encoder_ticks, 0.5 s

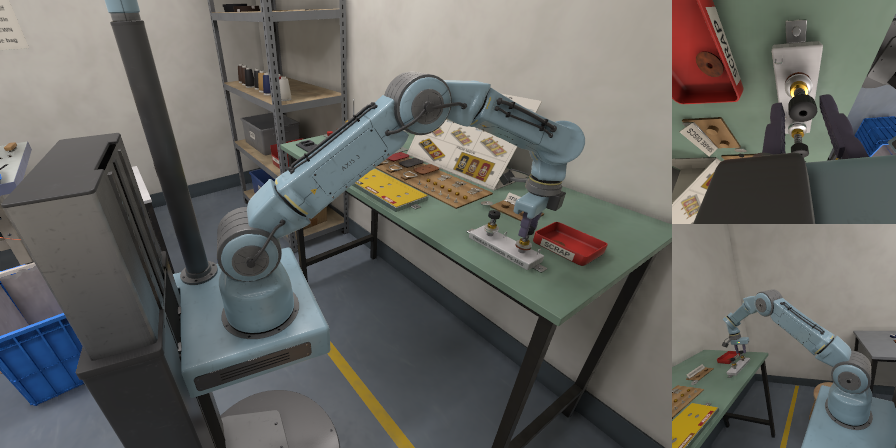R joints 6 49 -6 67 -17 76 37, 692 -94 936, 0 0 -100, -94 -34 0, 36. Torso joints 483. Base. Camera 24 -607 1386, 29 81 -52, 93 -36 -3
2111,2605,1982,2807,1857,2917,2469,36,483,0,0,2048

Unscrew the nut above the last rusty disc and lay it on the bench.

2031,2624,1777,2810,2017,2942,3117,36,483,0,0,2048
